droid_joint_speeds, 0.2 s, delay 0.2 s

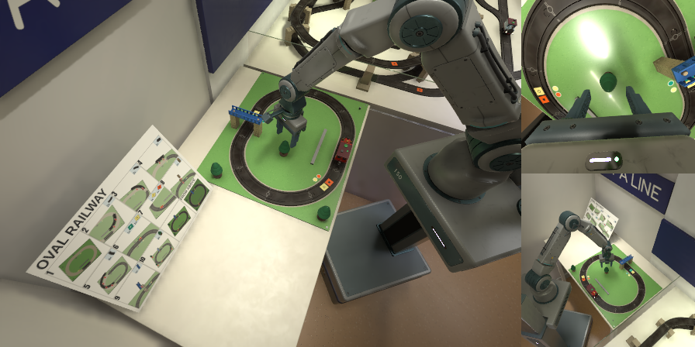R joints 26 45 -20 108 27 32 -84, 429 -324 905, 0 0 -100, 35 -94 0, 64. Torso joints 613. Base. Camera 686 192 1617, -16 -48 -86, -96 28 2

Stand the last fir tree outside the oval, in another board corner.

[0.12, 0.25, 0.16, -0.06, 0.07, -0.22, -0.06, 0.42, 0.002, 0.000, 0.000, 0.00]
